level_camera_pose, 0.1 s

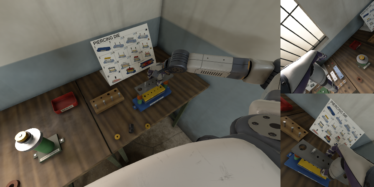R 81 502 462, 0 100 0, -57 0 82, 45, tips 15 17 125, 24 77 126, 6 77 125, -10 42 56, -22 42 51. L -595 132 -3, 0 100 0, 41 0 -91, 96, tips 15 12 123, 21 -106 124, 4 -106 125, -13 -107 122, -28 -104 102. Base. Head -24 53. Camera 1512, 0 80 60, 100 0 0
R520625365500600500443500582045t500500500i500500500m500500500r500500500l500500500 L351533249500600500541500409096t500500500i500500500m500500500r500500500l500500500 B500500500 E500500

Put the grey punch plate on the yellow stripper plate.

R520626365499600500443499582030t504542485i498477494m499479493l501499501
